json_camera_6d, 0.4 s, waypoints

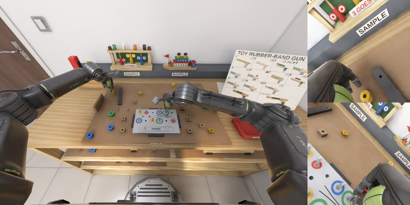R 71 35 569, -1 69 72, -23 -71 67, 0, tips 16 38 125, 17 56 126, 7 45 66, -10 42 58, -22 41 53. L -290 -91 704, -1 70 72, 12 71 -69, 19, tips 15 -23 125, 16 -71 125, 6 -43 74, -10 -40 66, -21 -39 59. Base. Head 0 46. Camera 493, 0 -69 -72
{"right": {"position": [0.071, 0.035, 0.569], "rotation": [-0.973, 0.161, -0.163, -0.229, -0.706, 0.671], "gripper": 0.000, "thumb": [0.016, 0.038, 0.125], "index": [0.017, 0.056, 0.126], "middle": [0.007, 0.045, 0.066], "ring": [-0.010, 0.042, 0.058], "little": [-0.022, 0.041, 0.053]}, "left": {"position": [-0.290, -0.091, 0.704], "rotation": [0.993, -0.079, 0.088, 0.118, 0.711, -0.693], "gripper": 0.019, "thumb": [0.015, -0.023, 0.125], "index": [0.016, -0.071, 0.125], "middle": [0.006, -0.043, 0.074], "ring": [-0.010, -0.040, 0.066], "little": [-0.021, -0.039, 0.059]}, "base": [0.000, 0.000, 0.000], "head": [0.002, 0.802]}

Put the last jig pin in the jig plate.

{"right": {"position": [0.071, 0.038, 0.572], "rotation": [-0.975, 0.159, -0.157, -0.223, -0.706, 0.673], "gripper": 0.000, "thumb": [0.017, 0.044, 0.123], "index": [0.017, 0.049, 0.124], "middle": [0.007, 0.045, 0.066], "ring": [-0.010, 0.041, 0.059], "little": [-0.021, 0.041, 0.053]}, "left": {"position": [-0.290, -0.091, 0.704], "rotation": [0.993, -0.079, 0.088, 0.118, 0.711, -0.693], "gripper": 0.019, "thumb": [0.015, -0.023, 0.125], "index": [0.015, -0.071, 0.125], "middle": [0.006, -0.043, 0.074], "ring": [-0.010, -0.040, 0.065], "little": [-0.021, -0.038, 0.059]}, "base": [0.000, 0.001, 0.000], "head": [0.002, 0.802]}
